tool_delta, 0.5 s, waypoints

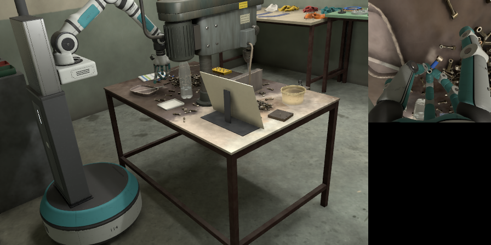R -194 659 2116, 0 100 -1, 98 0 -19, 7, tips 0 -11 146, 92 -30 144, 6 9 146, -7 10 146, -96 -31 142. Base. Camera 728, -4 42 91, 100 9 0

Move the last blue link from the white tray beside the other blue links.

R607466516500501596493t500510495i499500500m495493496r504494496l500500500 B500500500
